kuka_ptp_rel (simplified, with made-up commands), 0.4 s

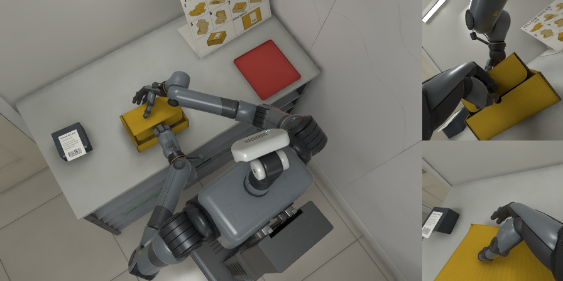R joints 29 15 -37 78 42 -51 68, 620 43 113, -18 77 -61, 91 -11 -41, 83, tips 18 -3 124, 28 97 125, 6 97 125, -17 95 121. L joints 2 33 -53 116 124 51 -98, 482 29 103, 67 -8 -74, -73 9 -67, 5, tips 16 -37 123, 25 -59 124, 6 -57 123, -14 -59 121. Torso joints 779. Base. Camera -35 257 1572, 24 -23 -94, -61 -79 4

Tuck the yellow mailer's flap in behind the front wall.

R: PTP_REL {A1 -2.39, A2 0.07, A3 -0.82, A4 1.66, A5 -4.31, A6 3.58, A7 -0.06}
R: GRIP(84.0)
R: SET_thumb({thumb_x -2.7, thumb_y 0.0, thumb_z -0.7})
R: SET_ring({ring_x 0.1, ring_y 2.5, ring_z -0.5})
L: PTP_REL {A1 -0.56, A2 -0.04, A3 -0.40, A4 -0.42, A5 -1.23, A6 -0.14, A7 0.98}
L: GRIP(9.1)
L: SET_middle({middle_x 0.0, middle_y -3.4, middle_z 1.0})
